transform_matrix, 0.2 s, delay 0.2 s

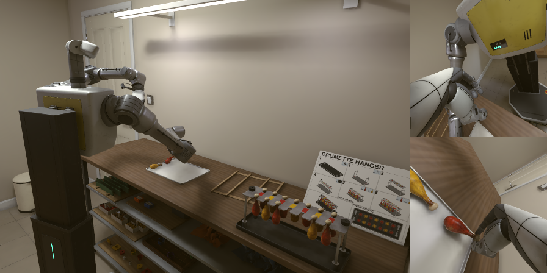R 733 -99 57, 34 -12 -93, 33 95 0, 7, tips 16 33 134, 17 65 135, 7 48 68, -11 46 60. L 373 -67 388, 0 0 -100, 79 61 0, 35, tips 14 -25 134, 25 -77 136, 7 -76 135, -11 -44 71. Base. Camera -832 -964 691, 89 36 -27, 38 -92 2
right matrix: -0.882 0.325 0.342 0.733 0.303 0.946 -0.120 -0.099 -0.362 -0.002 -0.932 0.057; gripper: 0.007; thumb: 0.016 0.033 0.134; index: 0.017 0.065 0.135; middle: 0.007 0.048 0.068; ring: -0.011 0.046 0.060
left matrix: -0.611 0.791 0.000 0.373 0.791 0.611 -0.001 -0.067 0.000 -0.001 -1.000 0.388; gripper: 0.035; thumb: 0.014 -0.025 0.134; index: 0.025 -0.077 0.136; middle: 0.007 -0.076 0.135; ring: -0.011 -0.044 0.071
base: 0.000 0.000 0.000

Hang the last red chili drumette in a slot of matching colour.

right matrix: -0.689 0.325 0.648 0.728 0.240 0.946 -0.219 -0.097 -0.684 0.005 -0.730 0.101; gripper: 0.000; thumb: 0.016 0.042 0.132; index: 0.018 0.058 0.133
left matrix: -0.611 0.791 -0.001 0.373 0.791 0.611 -0.001 -0.067 0.000 -0.001 -1.000 0.388; ring: -0.011 -0.043 0.070
